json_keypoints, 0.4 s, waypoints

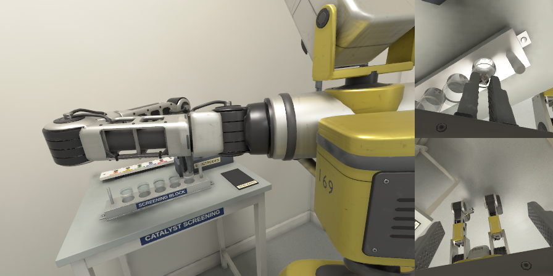R 383 -126 279, 0 0 -100, 0 -100 0, 110. L 237 389 82, 0 0 -100, -22 -98 0, 13. Base. Camera -318 195 346, 94 19 -27, 17 -98 -11
{"right": {"points": [383.4, -125.7, 399.2, 383.5, -60.7, 279.3, 383.4, -190.7, 279.2]}, "left": {"points": [236.9, 388.9, 202.3, 233.2, 372.9, 82.3, 240.5, 405.3, 82.4]}, "base": [0.0, 0.0, 0.000]}

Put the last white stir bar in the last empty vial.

{"right": {"points": [383.4, -125.2, 399.1, 383.6, -60.1, 279.2, 383.5, -190.1, 279.1]}, "left": {"points": [239.7, 388.6, 203.4, 236.0, 372.7, 83.4, 243.0, 403.9, 83.3]}}
